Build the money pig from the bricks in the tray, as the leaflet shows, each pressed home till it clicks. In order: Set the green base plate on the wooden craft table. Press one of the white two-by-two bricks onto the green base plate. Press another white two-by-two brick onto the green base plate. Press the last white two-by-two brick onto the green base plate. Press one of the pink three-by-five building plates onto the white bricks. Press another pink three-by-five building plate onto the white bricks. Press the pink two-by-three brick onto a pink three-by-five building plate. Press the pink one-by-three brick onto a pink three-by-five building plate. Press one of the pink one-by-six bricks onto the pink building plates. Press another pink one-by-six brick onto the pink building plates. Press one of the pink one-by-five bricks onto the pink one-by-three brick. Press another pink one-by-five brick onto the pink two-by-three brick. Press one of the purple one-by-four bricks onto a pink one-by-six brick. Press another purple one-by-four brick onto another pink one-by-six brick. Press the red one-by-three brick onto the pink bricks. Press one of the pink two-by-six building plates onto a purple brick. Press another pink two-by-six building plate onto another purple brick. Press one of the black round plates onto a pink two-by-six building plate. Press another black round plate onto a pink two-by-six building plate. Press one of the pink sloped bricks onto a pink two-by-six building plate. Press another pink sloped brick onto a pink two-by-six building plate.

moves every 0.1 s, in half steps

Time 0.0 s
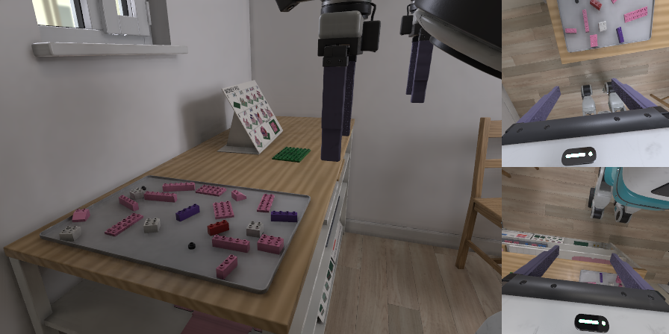C520 R592530429500600500464500407128e659467463 L533538366500600500536500593128e537497295

hold
B505500499
B516500498
B531500496
B545500495
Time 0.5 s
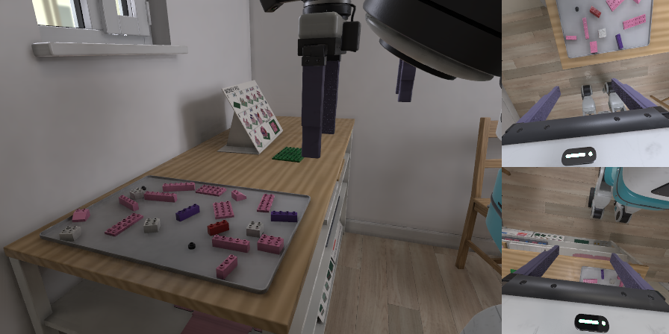C520 R587530432499600500463500407128e654467465 L527538369500600500537500593128e530496298

B553500493
B556499493
B553499493
B546500494
B534500496
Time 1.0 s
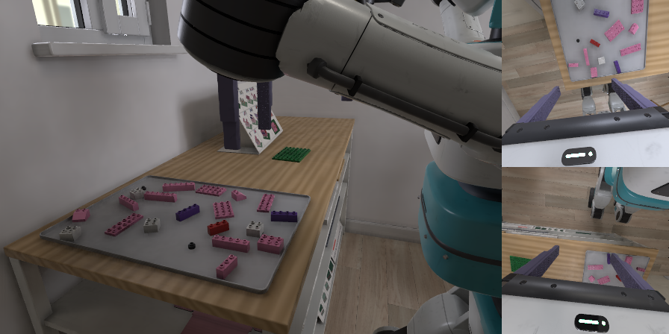C520 R561530445500600500461500408128e630467476 L500538383500600500539500592128e502497312

B519500498
B505500501
B498500508
B498500519
B500500529
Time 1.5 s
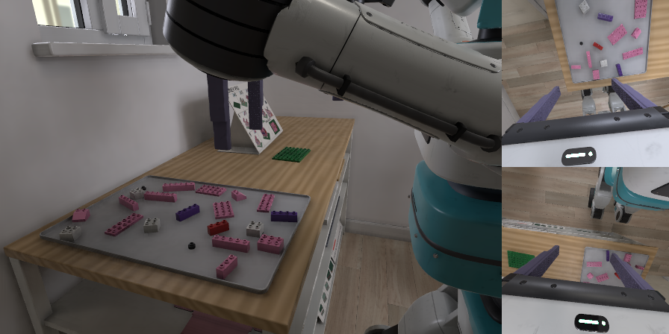C520 R556530445500600500463500407128e623467478 L496538382500600500537500593128e499496311

B500500538
R498500499 L499500497 B500500547
B501500556
B501500563
B500500568
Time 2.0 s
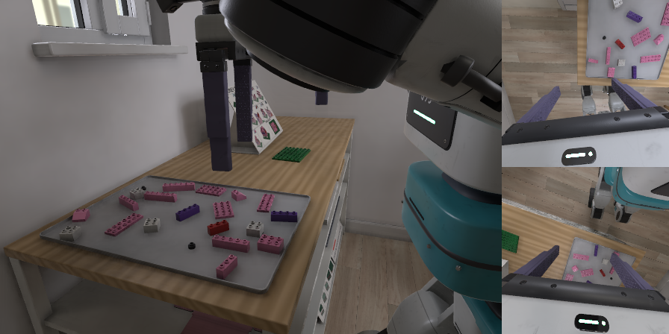C520 R541530434500600500482500402128e601467479 L495538360500600500518500598128e512497291

B500500572
B500500576
R498500499 B500500578
B500500578
L501500498 B500500577
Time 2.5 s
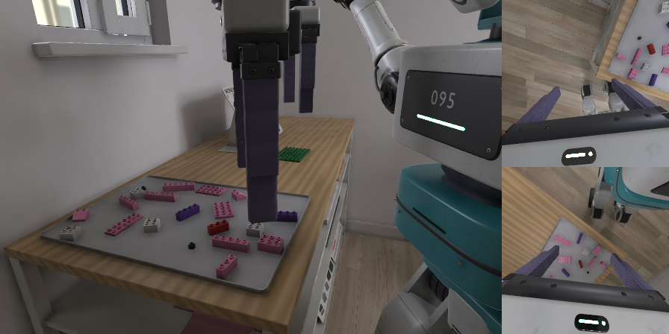C520 R524530412500600500511500401128e568467473 L501538329500600500489500599128e537497268

B500500575
B500500571
B500500566
B500500561
B500500554
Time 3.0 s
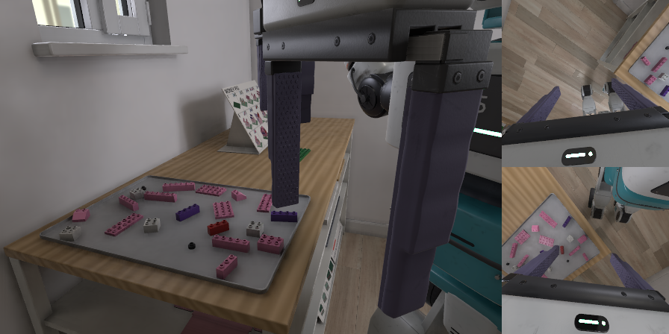C520 R515530389500600500537500407128e541467459 L515538302500600500463500593128e566497253

L499500502 B500500545
R501500503 B500500536
B500500526
B500500516
L499500502 B500500507
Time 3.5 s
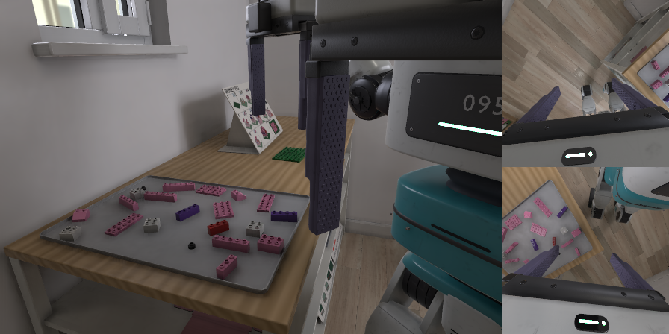C520 R513530378500600500548500412128e530467451 L524538291500600500451500587128e580497249

hold
hold
hold
hold
R483500513500506500494
R465500528500514500500
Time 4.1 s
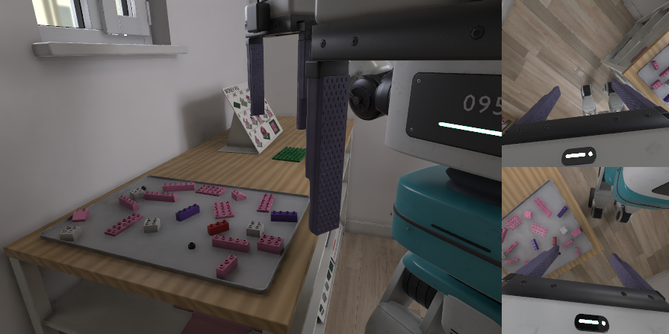C520 R511530379500600500547500412128e530468452 L524538292500600500451500587128e580497249

R450500543500520500500
R438498554500524500504
R428498565502526501500
R421500572502526501500
R421500577502526501500
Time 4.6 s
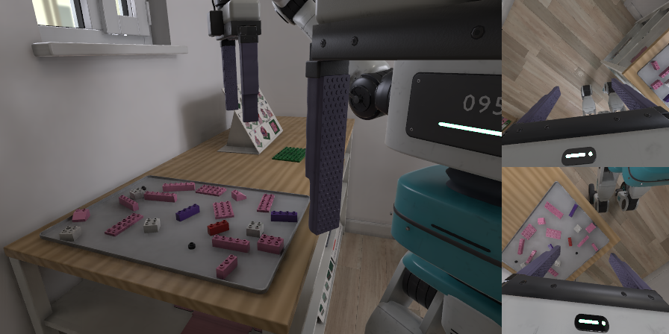C520 R496530392501600499528499404122e528476460 L524538292500600500451500587128e580497249

R423498578502528501500
R424498579502526501500
R427498582503526502500
R429498586502526504500
R433498588501526503500e503506506
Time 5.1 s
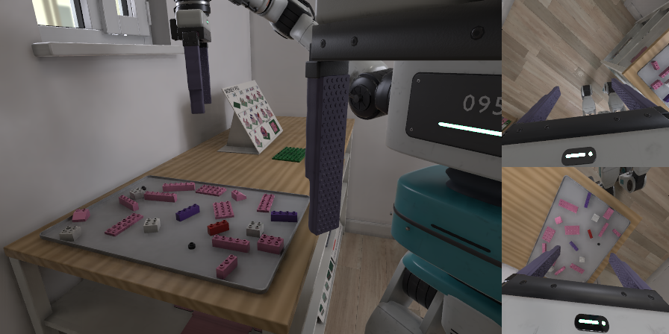C520 R474530417500600499501499400122e526484466 L524538292500600500451500587128e580497249

R436498590502526501500e507494500
R440496592503526502500
R445498595503526502500
R449500600502526501500
R457498602502526501500
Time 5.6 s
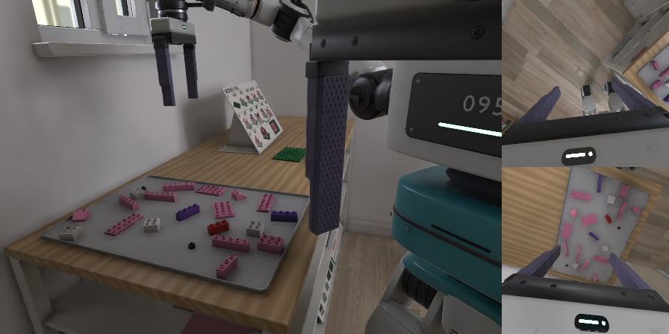C520 R458530443501600499475499403122e526485467 L524538292500600500451500587128e580497249

R466496603503526502500
R476496606503526502500
R485498609502526501500
R499498610502526501500
R508496609503526502500
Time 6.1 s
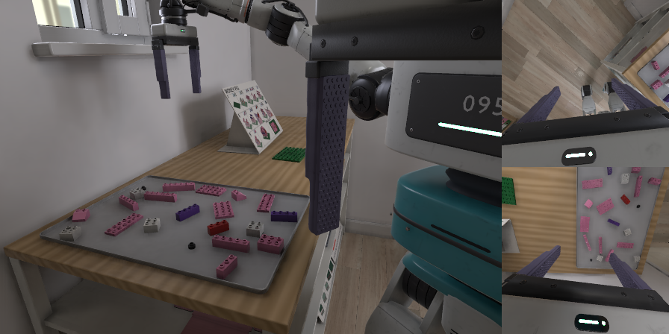C520 R453529473500600499452499412122e523488467 L524538292500600500451500587128e580497249

R521496607503526502500
R534496605502528501500
R544496600502528501500
R553496596503526499500
R563498590503526499500
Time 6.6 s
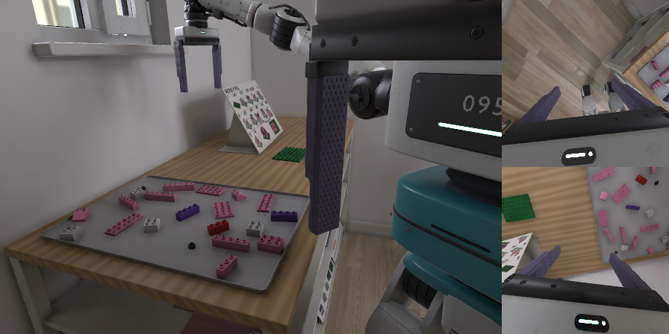C520 R464529501500600499431499428122e526491471 L524538292500600500451500587128e580497249

R568498586503526499500
R574496580503526499500
R581496575503526499500
R585496572502526501500
R587496569501526498500e545492514
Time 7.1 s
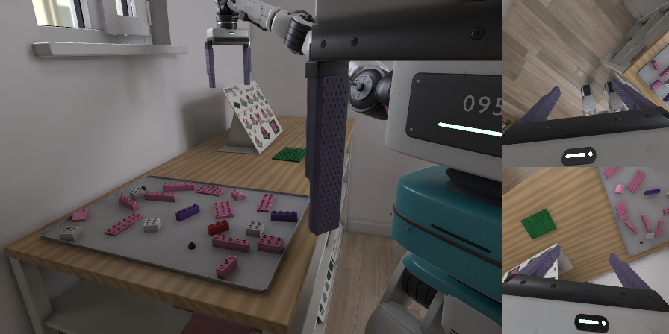C520 R485529522499600499415499447122e538493478 L524538292500600500451500587128e580497249

R590496564501526498500e546490513
R594494561503528499500
R596498558501528498500
R595500555501526498500
R595498551501526498500
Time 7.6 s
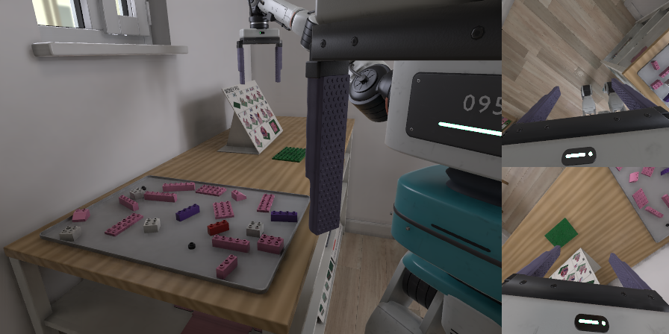C520 R511528538499600500405499470122e549493482 L524538292500600500451500587128e580497249

R593502547501526498500
R566528534501522498500
R537556519501520498500e570530522
R522574513501520498500e575534518
R523588511500522500500
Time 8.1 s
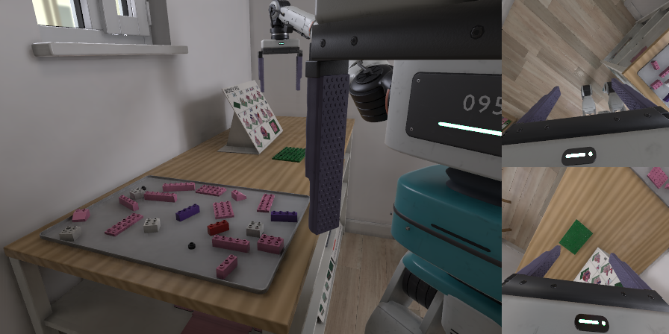C520 R527539546500600500400500492122e563498486 L524538292500600500451500587128e580497249

R524600510500524500500
R523606511500526500500
R523606511500526500500
R524604510500526500500
R524600510500526500500
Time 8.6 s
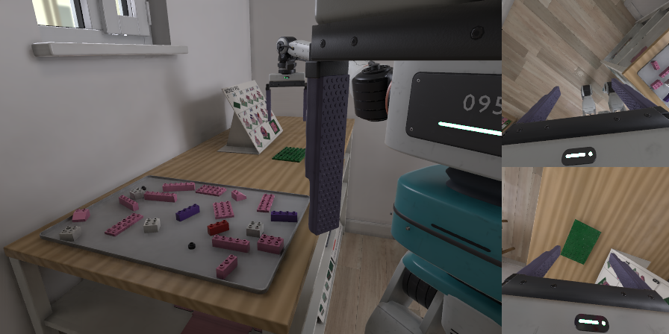C520 R534568549500600500401500516122e577514489 L524538292500600500451500587128e580497249

R522592510500526500500
R520582509500526500500e516546500
R515566506502524501500
R513552505502520501500
R511536504500514500500
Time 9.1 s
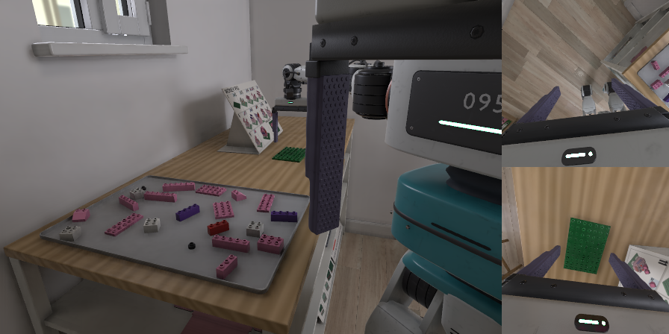C520 R539589551500600500408500539122e581524489 L524538292500600500452500587128e580496249

R505522503500510500500
R502510501
hold
hold
R497502501
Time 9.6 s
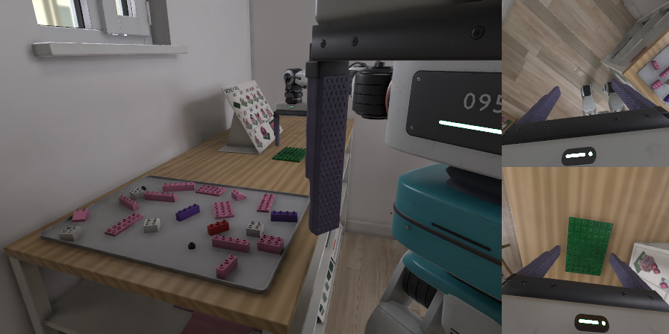C520 R540592552500600500410500543122e582526489 L524538292500600500451500587128e580496249

R495506501
R495516501
R497524501
R500528500
R500528500
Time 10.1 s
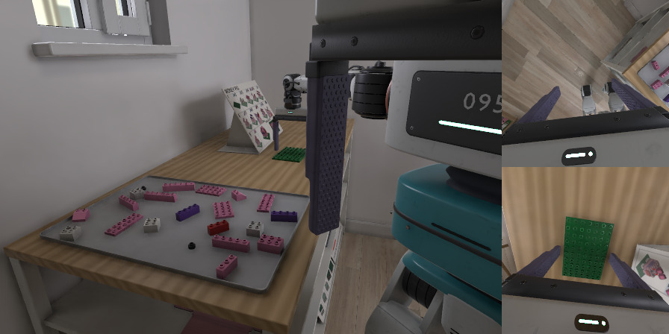C520 R539597552500600500410500543122e580528489 L524538292500600500451500587128e580496249

R500522500
R500512500
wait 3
R500500500500500500460
R500500500500500500460
R500500500500500500460
hold
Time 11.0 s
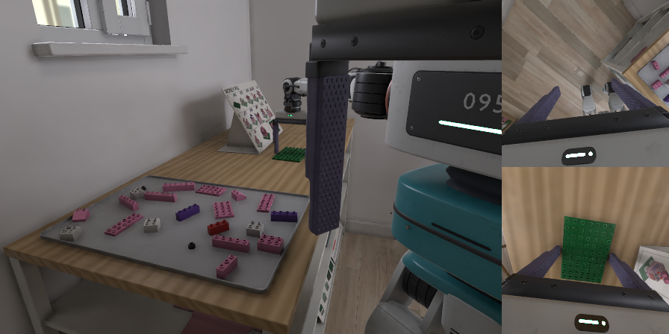C520 R539600552500600500410500543122e580529489 L524538292500600500451500587128e580496249

hold
R500500500500500500490
R500500500500500500490
R500500500500500500490
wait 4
R500486500
R500472500
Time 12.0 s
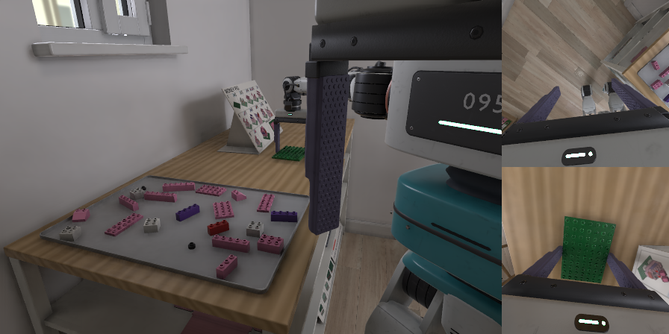C520 R539599552500600500410500543111e580529489 L524538292500600500451500587128e580496249

R501460498
R499456495
R484458472e515488497
R466466443
R452476424500498500500
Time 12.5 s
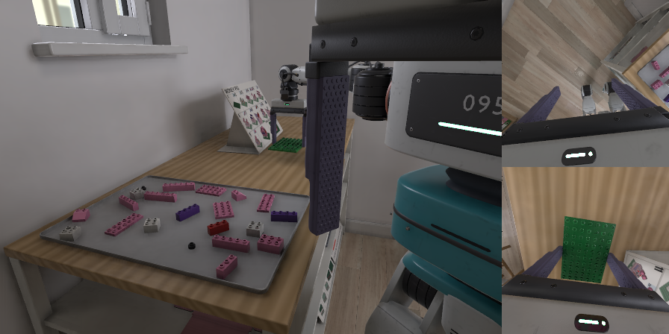C520 R534588544500600501410500543111e584524488 L524538292500600500451500587128e580497249

R443486411497496501500
R437496410497496501500
R431500411e492506502
R427502414497498501500e478510506
R424500416497496501500e464506509
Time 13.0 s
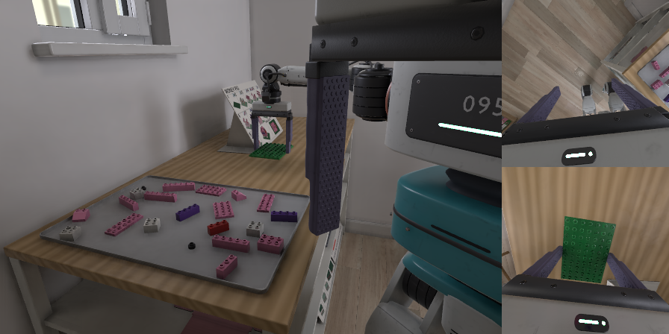C520 R515587520500600501408500540111e585524488 L524538292500600500451500587128e580497249

R422502420e456502509
R420506423500496500500e448502509
R424508433e445504507
R431510444499498502500
R443514455497496501500
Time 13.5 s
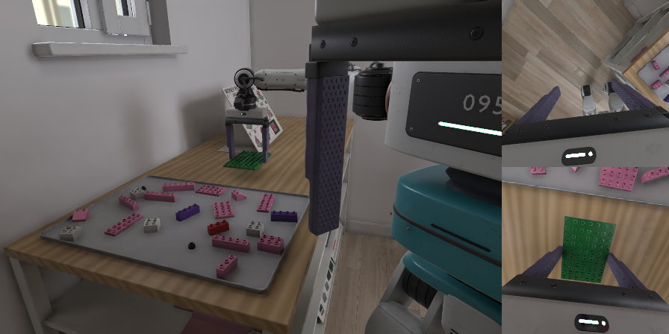C520 R495589501500600500407500537111e570524490 L524538292500600500451500587128e580497249

R456516465
R469518477
R484520488
R493534496
R498544499e499510502
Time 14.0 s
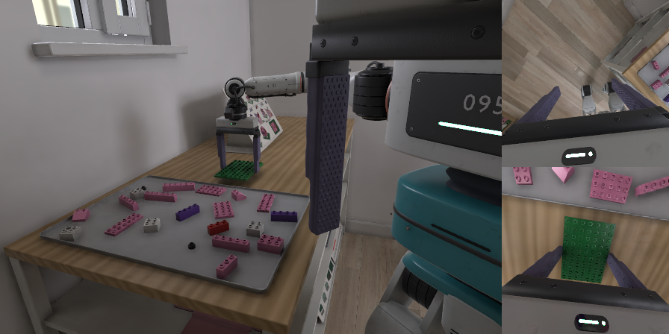C520 R489595497500600500407500536111e563524491 L524538292500600500451500587128e580496249

R499530502e499508502
Re502502501
hold
R501500498
R500502500
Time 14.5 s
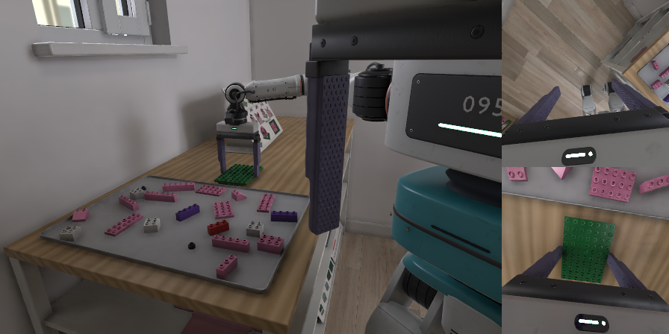C520 R488599497500600500407500536111e563525491 L524538292500600500451500587128e580497249

R500504500500498500500
R500506500
R500506500
R500506500
hold
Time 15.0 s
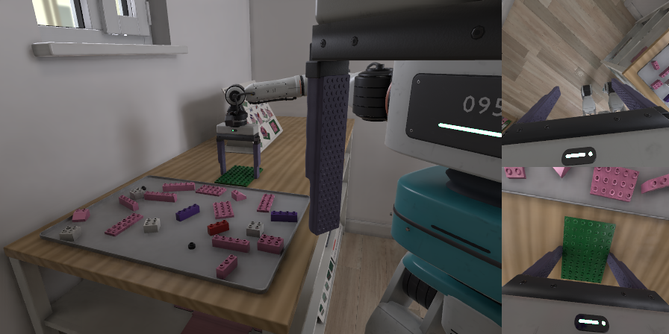C520 R488600497500600500407500536111e563525491 L524538292500600500451500587128e580497249

hold
R500500500500500500500
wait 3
R500500500500500500514
R500500500500500500507
hold
hold
R500498500
R500476500
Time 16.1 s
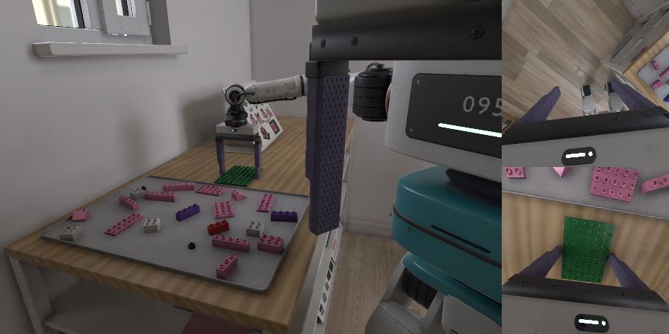C520 R488600497500600500407500536118e563525491 L524538292500600500451500587128e580497249

R501446498
R498446487
R494464474
R486478453
R483484434e479506500
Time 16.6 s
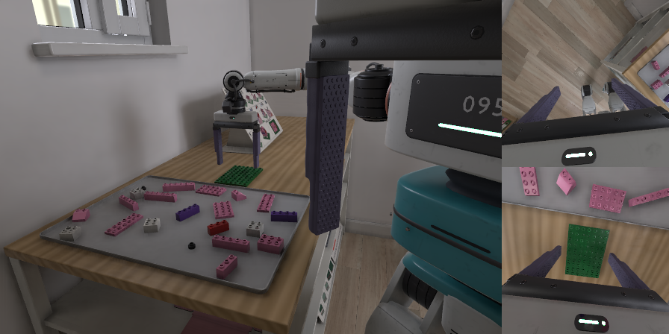C520 R487589491500600500407500536118e562523490 L524538292500600500451500587128e580497249

R484490417
R483492405
R488496401
R494498399
R500500401e464508495
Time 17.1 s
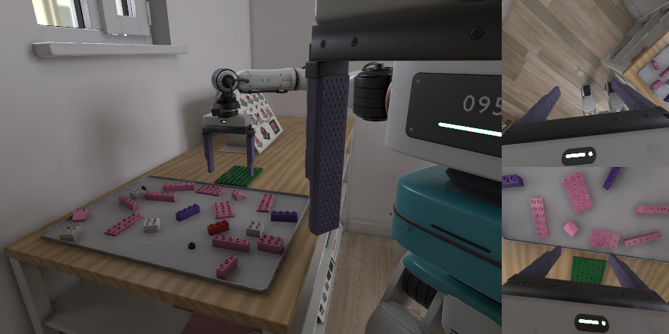C520 R483587465500600501407500536118e554523490 L524538292500600500451500587128e580497249

R504500401
R512498400
R516498401
R522500402
R528500403
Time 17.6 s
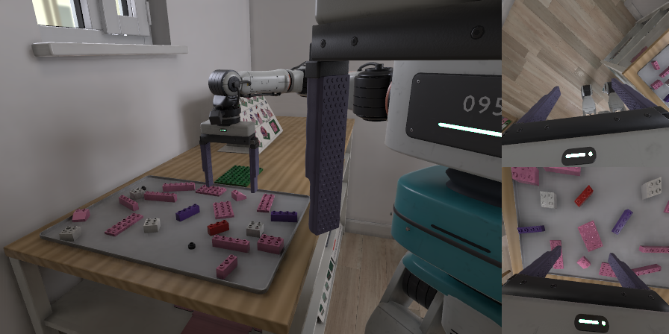C520 R486587438500600501407500536118e542524487 L524538292500600500451500587128e580497249

R534500406
R537500408
R537504415
R539508425
R535510439
